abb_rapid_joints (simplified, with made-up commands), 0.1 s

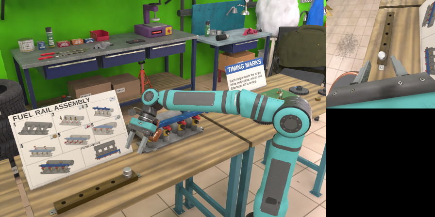R joints -26 -8 107 42 78 91, 477 360 136, -19 63 -75, 96 28 -1, 56. Base. Camera -399 882 816, 71 -55 -44, -62 -78 -2
MoveAbsJ [-25.6,-8.5,107.0,41.7,77.7,91.4], v10, fine, tool0;
g_MoveTo 56.4;
Set_base [0.0,0.0,0.0];

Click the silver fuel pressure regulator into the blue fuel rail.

MoveAbsJ [-25.9,-8.4,110.1,43.3,74.2,89.9], v200, fine, tool0;
Set_base [0.2,0.1,0.0];
